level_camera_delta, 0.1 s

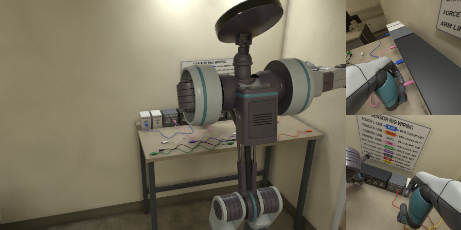R 548 599 1852, -26 96 -4, -15 0 99, 11, tips 24 36 133, 26 80 135, 9 54 92. L 223 778 1904, 13 95 30, 96 -19 20, 0, tips 23 -47 132, 27 -68 137, 9 -54 84. Base. Camera 817, -1 36 93, 100 2 0

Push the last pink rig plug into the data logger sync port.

R500502502500500500501t500499500i500500500m500500499 L499499505500500500501t502495498i502509495m500500499 B500500500
